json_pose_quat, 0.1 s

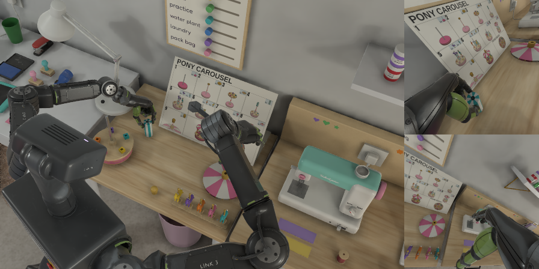R 484 -129 360, 0 0 -100, 100 0 0, 96, tips 15 -12 123, 21 106 124, 4 106 125, -13 107 122, -28 104 102. L 518 344 29, -8 -36 -93, -98 21 0, 15, tips 15 -26 124, 15 -67 125, 7 -44 72, -10 -40 64, -21 -39 57. Base. Camera -104 -564 1329, 45 43 -78, 72 -69 3
{"right": {"position": [0.484, -0.129, 0.360], "rotation": [0.000, -0.707, -0.707, 0.001], "gripper": 0.096, "thumb": [0.015, -0.012, 0.123], "index": [0.021, 0.106, 0.124], "middle": [0.004, 0.106, 0.125], "ring": [-0.013, 0.107, 0.122], "little": [-0.028, 0.104, 0.102]}, "left": {"position": [0.518, 0.344, 0.029], "rotation": [0.147, 0.616, -0.765, 0.116], "gripper": 0.015, "thumb": [0.015, -0.026, 0.124], "index": [0.015, -0.067, 0.125], "middle": [0.007, -0.044, 0.072], "ring": [-0.010, -0.040, 0.064], "little": [-0.021, -0.039, 0.057]}, "base": [0.000, 0.000, 0.000]}

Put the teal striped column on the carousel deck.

{"left": {"gripper": 0.000, "thumb": [0.016, -0.034, 0.123], "index": [0.016, -0.060, 0.123], "middle": [0.007, -0.044, 0.068], "ring": [-0.010, -0.040, 0.061], "little": [-0.021, -0.039, 0.055]}}
